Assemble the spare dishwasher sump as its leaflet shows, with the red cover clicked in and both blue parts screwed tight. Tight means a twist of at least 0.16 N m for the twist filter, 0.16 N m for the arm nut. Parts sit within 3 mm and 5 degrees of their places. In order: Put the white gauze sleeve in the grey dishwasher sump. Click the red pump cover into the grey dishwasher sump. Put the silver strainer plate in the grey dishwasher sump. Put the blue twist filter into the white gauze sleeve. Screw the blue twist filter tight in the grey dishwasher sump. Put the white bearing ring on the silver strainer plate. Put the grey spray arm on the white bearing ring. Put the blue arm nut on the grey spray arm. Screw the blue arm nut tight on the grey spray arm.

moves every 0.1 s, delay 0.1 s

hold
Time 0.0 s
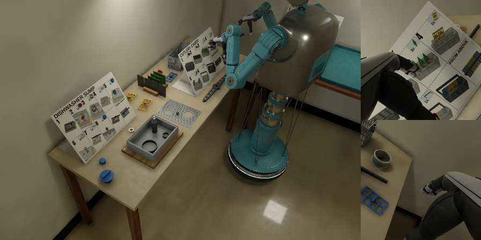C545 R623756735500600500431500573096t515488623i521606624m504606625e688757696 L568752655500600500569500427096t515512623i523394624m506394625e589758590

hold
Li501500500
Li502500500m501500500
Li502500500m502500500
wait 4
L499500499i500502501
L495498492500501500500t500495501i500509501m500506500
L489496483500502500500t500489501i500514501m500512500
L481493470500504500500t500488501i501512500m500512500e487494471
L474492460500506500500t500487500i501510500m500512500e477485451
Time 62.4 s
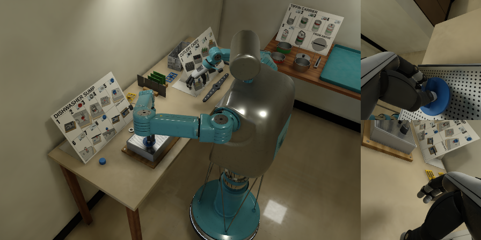C545 R534775597500600500405500469070t515504624i524589625m506589625e626736618 L472785498501600500471500596003t524465624i525441626m506452622e472714459

Lt495486495i499509497m499502499
Lt500501500i502500500m499499500
Lt500501500i501499500m499498501
Lt500502500i501499500m500497501
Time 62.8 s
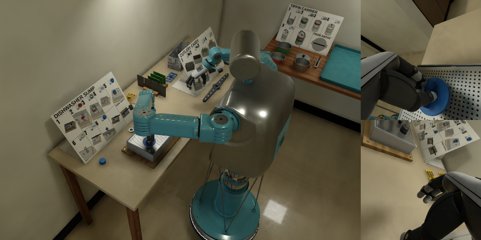C545 R534775597500600500405500469070t515504624i524589625m506589625e626736618 L472785498501600500472500596004t524465624i524440626m506453622e472714459

Lt499502500i502498500m500497501
Lt500503500i502497500m500496501
Lt496507500i501492499m500487501
Lt494509500i500489499m500483502
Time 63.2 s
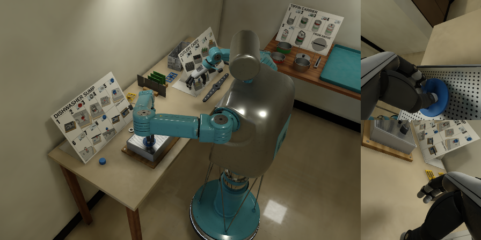C545 R534775597500600500405500469070t515504624i524589625m506589625e626736618 L471785498501600500473500596010t524468625i524437626m506449623e472713459

Lt493507500i500490498m500485502
Li499494499
Lt497501500i499501500
Li500504501
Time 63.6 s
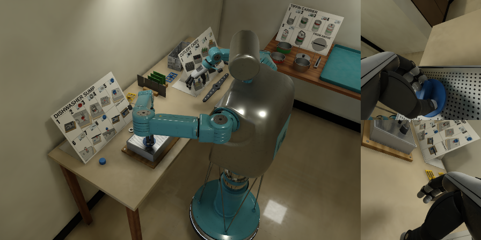C545 R534775597500600500405500469070t515504624i524589625m506589625e626736618 L470786498500600500472500596033t517477625i524425625m506431625e472713458

hold
Lt499500500
L500494501i500502500
L500484501m500499500e499486500
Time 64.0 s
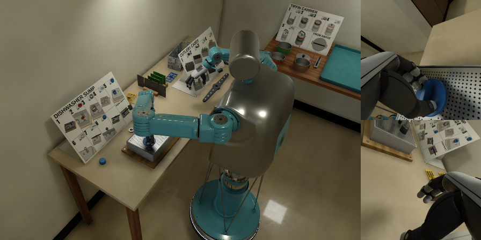C545 R534775597500600500405500469070t515504624i524589625m506589625e626736618 L471786498500600501472499596032t516477625i524429626m506430625e472714458

L496478504500496500500e500477505
L488479510500490500500e501483511
L484485514500481500500t500505500i500494500m500494500e502494511
L486494512500471500500t500509500i500491500m500491500e501504509
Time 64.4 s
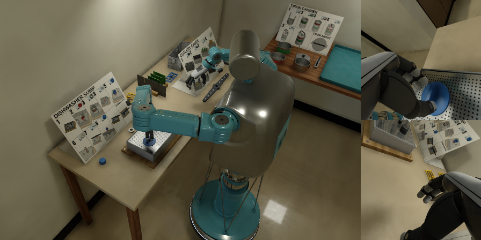C545 R534775597500600501405500469070t515504624i524589625m506589625e626736617 L468778501500600501466499594032t515477625i524430626m506430625e472707460

L488499511500464500500e501508507
L487501511500461500500e501509505
L486502512500459500500e501509504
L485503514500459500500e502509503
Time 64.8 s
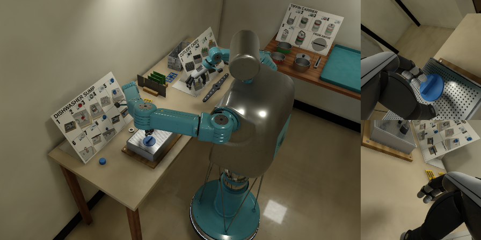C545 R534775597500600501405500469070t515504624i524589625m506589625e626736618 L463776506500600500425500566049t515485625i524421626m506421625e472709464

L483503514501459500500e501509502
L483504514501459500500e500508500
L483504515500459501500
L484504515500459501500
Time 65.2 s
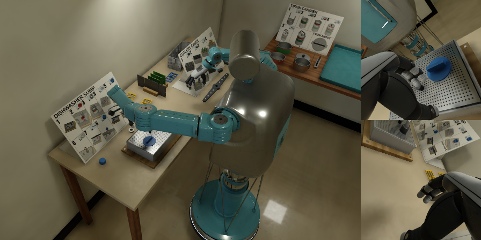C545 R534775597500600501405500469070t515504624i524589625m506589625e626736617 L456777512500600500401500511050t515486625i524421626m506421625e473713465

L485504514500458500500
L486504513500458500500
L487504513501459501500e496498474
L487504513501460501500e497495473
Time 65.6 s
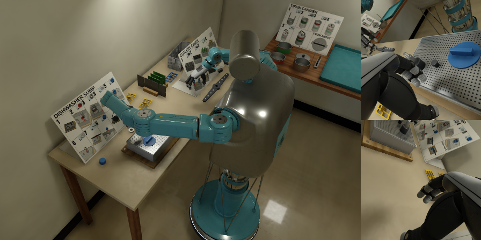C545 R534775597500600500405500469070t515504624i524589625m506589625e626736618 L450779518500600499413500451050t515486625i524421626m506421625e472716460

L486506517501459501500e498497480
L485510523501459500500e499499489
L488513523501459500500
L493516519500460501500
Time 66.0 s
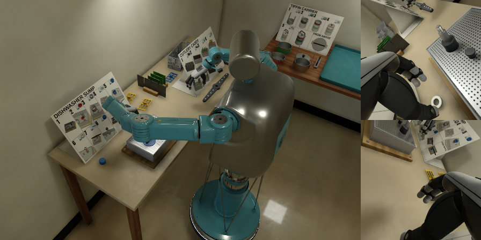C545 R534775597500600501405500469070t515504624i524589625m506589625e626736618 L444782526500600499457499410050t515486625i524421626m506421625e471714452

L497516513500470501500
L500518508501486501500
L500515505
L500508502
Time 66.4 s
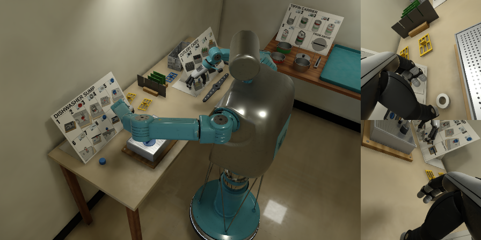C545 R534775597500600501405500469070t515504624i524589625m506589625e626736618 L442789532500600499498499400050t515486625i524421626m506421625e471714451

hold
hold
L500502500
L500509500
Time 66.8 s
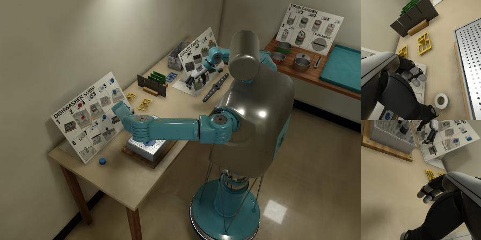C545 R534775597500600500405500469070t515504624i524589625m506589625e626736618 L442791533500600500498500400050t515486625i524421626m506421625e471715452

L500517500500501500500t500496500i500503500m500503500
L500522499t500493500i500505500m500505500e502513506
L500523499i500506500m500505500e503513507
L500522500t500495500i500506500m500505500
